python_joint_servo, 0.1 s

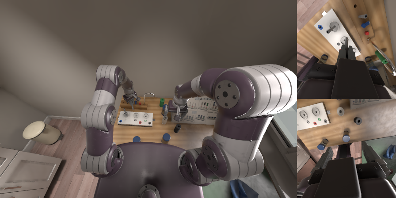R joints -12 3 16 128 0 33 12, 325 -131 362, 0 0 -100, 0 -100 0, 94. L joints -1 44 19 87 -1 29 48, 497 179 209, 1 0 -100, 72 -70 1, 10. Torso joints 871. Base. Camera 16 5 938, 59 4 -81, 7 -100 0
right.servo_j([-0.217, 0.053, 0.271, 2.235, -0.001, 0.584, 0.217])
right.gripper.move(0.094)
left.servo_j([-0.025, 0.764, 0.339, 1.514, -0.011, 0.511, 0.835])
left.gripper.move(0.010)
torso.move(0.871)
base.move(0.000, 0.000, 0.000)

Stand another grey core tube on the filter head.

left.servo_j([-0.073, 0.739, 0.383, 1.575, -0.007, 0.439, 0.695])
left.gripper.move(0.000)
